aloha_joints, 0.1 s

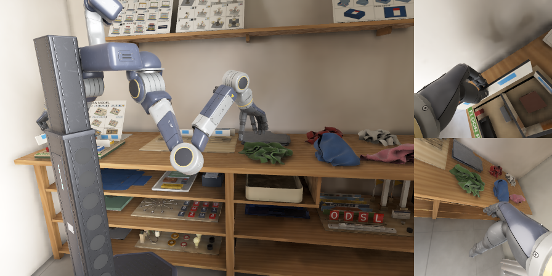R joints 93 47 -43 110 61 -102 -15, 351 -461 224, 0 0 -100, 100 0 0, 96, tips 15 -12 123, 21 106 124, 4 106 125, -13 107 122, -28 104 102. L joints 86 59 3 48 -18 -84 33, 76 807 121, 10 -16 -98, 54 -82 19, 1, tips 14 -39 125, 23 -54 126, 6 -55 126, -10 -43 56, -22 -42 51. Torso joints 557. Base. Camera -488 -968 477, 73 63 -26, 65 -76 -3
[1.504, 1.023, 0.057, 0.830, -0.306, -1.470, 0.577, 0.01, 0.014, -0.039, 0.125, 0.023, -0.054, 0.126, 0.006, -0.055, 0.126, -0.010, -0.043, 0.056, -0.022, -0.042, 0.051, 1.631, 0.814, -0.748, 1.925, 1.060, -1.788, -0.267, 1.00, 0.015, -0.012, 0.123, 0.021, 0.106, 0.124, 0.004, 0.106, 0.125, -0.013, 0.107, 0.122, -0.028, 0.104, 0.102, 0.557, 0.000, 0.000, 0.000]

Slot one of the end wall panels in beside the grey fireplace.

[1.500, 1.001, 0.058, 0.825, -0.308, -1.445, 0.586, 0.00, 0.016, -0.058, 0.117, 0.021, -0.044, 0.121, 0.005, -0.045, 0.120, -0.011, -0.043, 0.055, -0.021, -0.042, 0.051, 1.631, 0.814, -0.748, 1.925, 1.060, -1.788, -0.267, 1.00, 0.015, -0.012, 0.123, 0.021, 0.106, 0.124, 0.004, 0.106, 0.125, -0.013, 0.107, 0.122, -0.028, 0.104, 0.102, 0.557, 0.000, 0.000, 0.000]
